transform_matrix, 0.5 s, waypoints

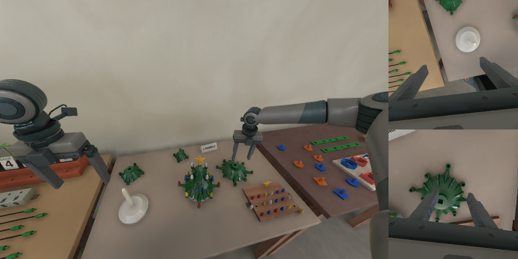R 613 -336 827, 0 0 -100, -22 -97 0, 70. L 416 301 1014, 0 0 -100, 0 -100 0, 128. Base. Camera 142 -11 1372, 81 -10 -58, -12 -99 0
right matrix: 0.974 -0.225 0.002 0.613 -0.225 -0.974 -0.003 -0.336 0.003 0.003 -1.000 0.827; gripper: 0.070
left matrix: 1.000 0.001 -0.003 0.416 0.001 -1.000 0.001 0.301 -0.003 -0.001 -1.000 1.014; gripper: 0.128
base: 0.000 0.000 0.000

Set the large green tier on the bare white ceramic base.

right matrix: 0.974 -0.224 -0.001 0.586 -0.224 -0.974 -0.003 -0.296 0.000 0.003 -1.000 0.799
left matrix: 1.000 0.001 -0.001 0.416 0.001 -1.000 0.001 0.301 -0.001 -0.001 -1.000 1.014
